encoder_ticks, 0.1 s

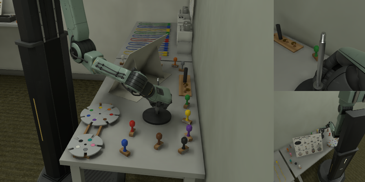R joints 13 5 84 46 -88 -45, 486 85 76, -33 37 -87, 76 66 -1, 14, tips 19 41 148, 31 73 149, 9 74 149, -13 49 71. Torso joints 798. Base. Camera 956 -896 728, -45 76 -47, 86 51 0
2197,2103,3004,2569,1050,1534,14,19,41,148,31,73,149,9,74,149,-13,49,71,798,0,0,2048

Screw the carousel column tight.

2199,1997,3120,2544,1206,1707,0,21,54,143,30,67,147,8,67,146,-13,50,68,798,0,0,2048
